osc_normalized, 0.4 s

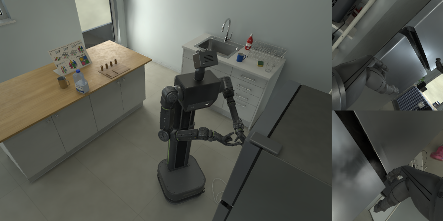R 432 106 1227, 34 78 52, 39 38 -84, 75, tips 13 -4 105, 20 83 105, 5 83 105, -9 34 56, -18 33 50. L 346 256 1028, 50 -87 0, -87 -50 0, 33, tips 12 -10 106, 14 -71 108, 4 -42 87, -8 -33 75, -17 -30 62. Base. Camera 1156 -664 2287, -70 28 -66, 34 94 4

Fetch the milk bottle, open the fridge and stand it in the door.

[0.000, 0.000, 0.000, 0.000, 0.000, 0.000, -0.85, 0.000, 0.000, 0.000, 0.000, 0.000, 0.000, 0.000, 0.000, 0.000, 0.000, 0.000, 0.000, 0.000, 0.000, 0.000, 0.000, 0.000, 0.000, 0.000, 0.000, 0.000, -1.00, 0.002, 0.048, -0.009, 0.016, -0.048, -0.010, 0.000, -0.153, 0.035, -0.001, -0.227, 0.067, -0.032, -0.282, 0.066, 0.000, 0.000, 0.000]
